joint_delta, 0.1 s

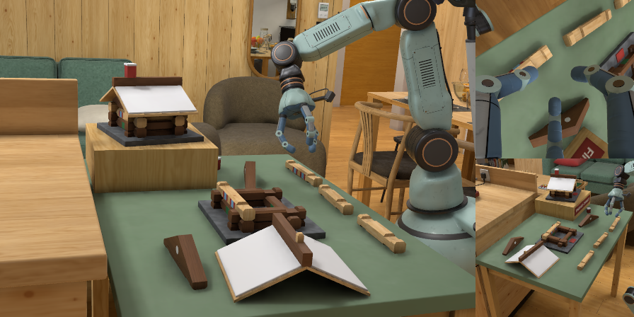R joints 8 -4 111 37 77 -64, 370 101 95, -13 59 -80, 76 57 30, 46, tips 0 -32 147, 27 16 147, -27 15 147. Torso joints 14. Base. Camera 722 1534 426, -12 -96 -25, -99 11 6

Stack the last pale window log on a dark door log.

R499500500500499501500t500500500i500500500m500500500 B493483500
